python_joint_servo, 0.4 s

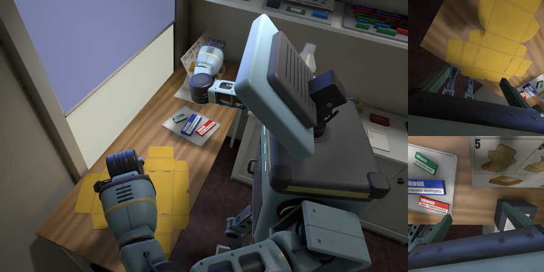R joints 87 8 87 93 99 95 79, 296 -634 168, 0 0 -100, 0 -100 0, 110. L joints 107 33 -96 97 -76 81 -103, 451 114 247, -4 -17 -99, 25 -96 15, 110. Torso joints 519. Base. Camera 256 494 987, 3 -67 -74, -99 -14 8
right.servo_j([1.521, 0.137, 1.524, 1.630, 1.736, 1.650, 1.385])
right.gripper.move(0.110)
left.servo_j([1.864, 0.580, -1.682, 1.691, -1.318, 1.408, -1.802])
left.gripper.move(0.110)
torso.move(0.519)
base.move(0.000, 0.000, 0.000)

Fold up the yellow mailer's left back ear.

right.servo_j([1.520, 0.137, 1.525, 1.630, 1.736, 1.649, 1.385])
left.servo_j([1.811, 0.635, -1.727, 1.739, -1.201, 1.147, -1.469])
